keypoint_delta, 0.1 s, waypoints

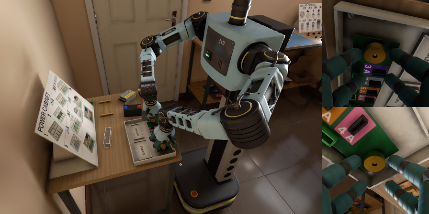R -22 692 747, 9 97 23, -93 0 37, 31, tips 19 -24 131, 19 23 131, -19 20 130, -19 -20 130. L 16 692 581, -12 97 21, -88 -1 -48, 32, tips 19 24 131, 19 -24 131, -19 -20 130, -19 20 131. Base. Camera 733, 1 64 77, 100 -2 0

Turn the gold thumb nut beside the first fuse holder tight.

R507500498477500527470500481t500501500i500500500m500502501r500496501 L505500505500500468464500496t500500500i500500500m500498501r500503501 B500500500
